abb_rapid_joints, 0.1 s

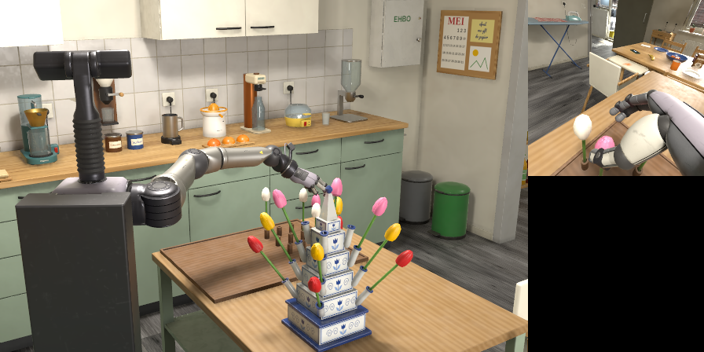R joints 97 6 -79 55 41 -43 103, 543 -608 211, 48 -42 -77, -66 -75 -1, 50, tips 12 8 105, 20 71 105, 6 71 106, -9 33 56. Torso joints 823. Base. Camera -1372 -389 833, 96 -2 -28, -2 -100 -1
MoveAbsJ [96.8,6.0,-79.1,55.0,41.2,-43.4,103.3], vmax, fine, tool0;
g_MoveTo 50.3;
Set_thumb [12.3,7.8,104.6];
Set_index [19.9,70.6,105.4];
Set_middle [5.8,70.9,105.6];
Set_ring [-8.9,33.5,55.5];
Set_torso [823.1];
Set_base [0.0,0.0,0.0];

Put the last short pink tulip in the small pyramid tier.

MoveAbsJ [96.1,5.5,-78.9,54.9,41.3,-42.8,103.8], vmax, fine, tool0;
g_MoveTo 50.6;
Set_thumb [12.1,8.0,104.6];
Set_index [19.9,70.8,105.4];
Set_ring [-8.9,33.5,55.6];
